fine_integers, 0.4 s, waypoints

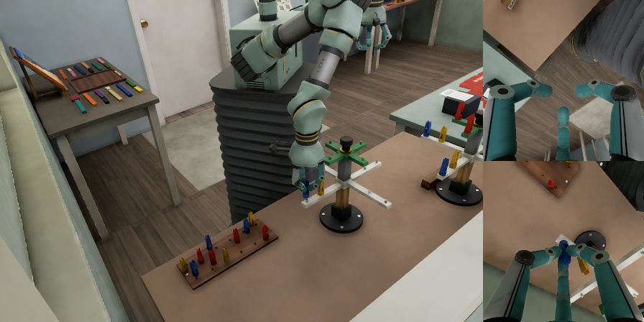R 296 -437 211, -1 0 -100, 37 93 -1, 9, tips 0 -12 145, 12 7 146, -10 5 146. L 350 178 414, 0 0 -100, -70 -71 0, 38, tips 0 27 132, 23 -13 132, -23 -13 132. Base. Camera 528 -1191 829, -41 72 -55, 90 43 -10
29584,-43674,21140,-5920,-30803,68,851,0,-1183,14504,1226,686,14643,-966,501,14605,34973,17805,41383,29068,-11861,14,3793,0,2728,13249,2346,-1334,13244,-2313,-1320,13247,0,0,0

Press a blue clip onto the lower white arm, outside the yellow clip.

29561,-43819,20895,-5952,-30798,21,0,0,-483,14104,-674,-114,13543,625,89,13709,34963,17666,41376,29077,-11866,7,3760,0,2804,13243,2303,-1323,13239,-2317,-1332,13239,3,-13,-2
